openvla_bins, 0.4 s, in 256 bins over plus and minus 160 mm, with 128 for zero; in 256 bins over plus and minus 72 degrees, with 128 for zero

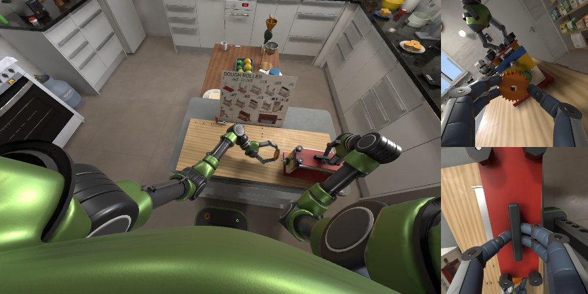R 484 48 672, 0 47 88, -19 87 -46, 9, tips 0 -11 144, 12 16 146, -12 16 146. L 281 37 764, 97 22 -7, -19 93 30, 41, tips 0 29 145, 12 -29 146, -12 -29 147. Base. Head 8 62. Camera 1696, 0 -47 -88

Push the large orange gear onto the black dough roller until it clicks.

128 128 128 128 128 128 0 128 128 128 128 128 128 128 128 128 130 128 128 125 128 126 53 128 128 128 128 128 128 128 128 128 128 128 128 128 128
